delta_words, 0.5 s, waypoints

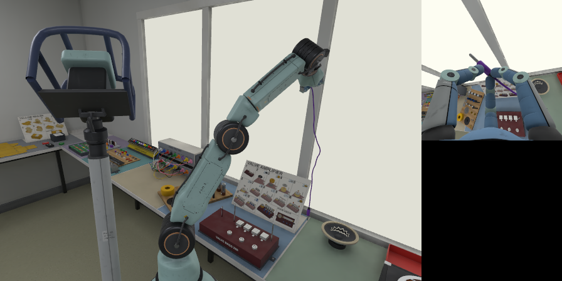R 407 70 964, 43 43 80, 31 76 -57, 12, tips 0 -25 146, 9 1 144, -9 1 144. Base. Camera 857, 1 31 95, 100 -2 0

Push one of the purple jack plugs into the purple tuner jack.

R left 58 up 24 near 93 tipaway 11 cw 18 tipleft 18 close 12t500500500i489500494m512498495
